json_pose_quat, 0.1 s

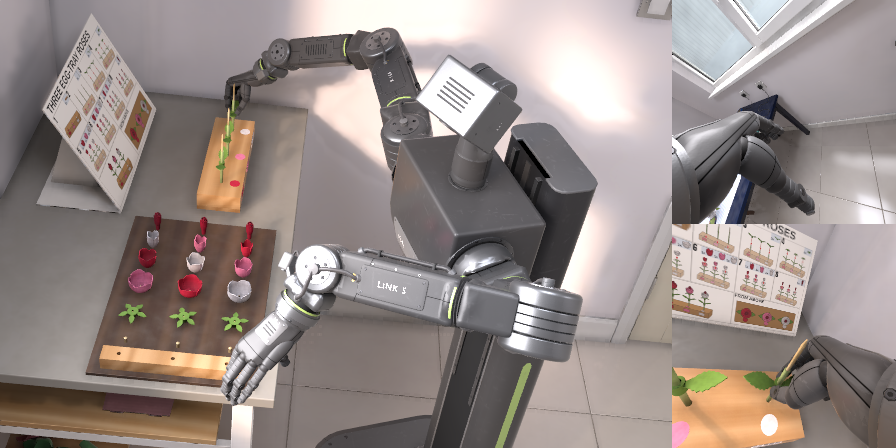R 292 -754 105, 26 23 -94, 67 -74 0, 3, tips 13 28 104, 13 48 106, 5 38 52, -8 36 47, -18 35 43. L 483 272 353, 0 0 -100, -94 -34 0, 81, tips 13 10 103, 18 -89 104, 3 -90 105, -11 -90 102, -24 -88 86. Base. Camera 726 1116 1402, -28 -71 -65, -95 29 10
{"right": {"position": [0.292, -0.754, 0.105], "rotation": [0.063, -0.918, -0.356, -0.164], "gripper": 0.003, "thumb": [0.013, 0.028, 0.104], "index": [0.013, 0.048, 0.106], "middle": [0.005, 0.038, 0.052], "ring": [-0.008, 0.036, 0.047], "little": [-0.018, 0.035, 0.043]}, "left": {"position": [0.483, 0.272, 0.353], "rotation": [0.001, 0.818, -0.575, -0.001], "gripper": 0.081, "thumb": [0.013, 0.010, 0.103], "index": [0.018, -0.089, 0.104], "middle": [0.003, -0.090, 0.105], "ring": [-0.011, -0.090, 0.102], "little": [-0.024, -0.088, 0.086]}, "base": [0.000, 0.000, 0.000]}

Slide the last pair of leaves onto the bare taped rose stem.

{"right": {"position": [0.292, -0.754, 0.104], "gripper": 0.000, "thumb": [0.014, 0.035, 0.102], "index": [0.014, 0.041, 0.104], "little": [-0.018, 0.034, 0.044]}, "left": {"position": [0.484, 0.271, 0.353]}}
